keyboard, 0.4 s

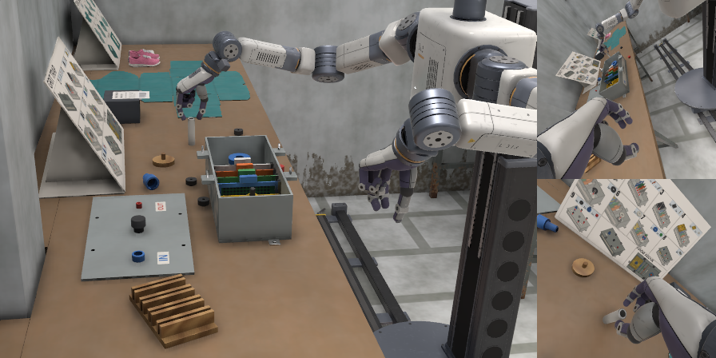R -204 662 1944, 0 100 1, -99 0 -16, 16, tips 15 25 124, 15 69 126, 6 43 74, -10 40 66, -21 39 59. L 221 532 1100, -1 100 0, 43 0 -90, 35, tips 15 -22 125, 24 -71 125, 6 -72 126, -10 -40 66, -21 -39 59. Base. Camera 752, 1 40 92, 100 -3 0

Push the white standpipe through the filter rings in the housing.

R> d1 f6 x10 thumb -1 6 0 index 0 -8 0
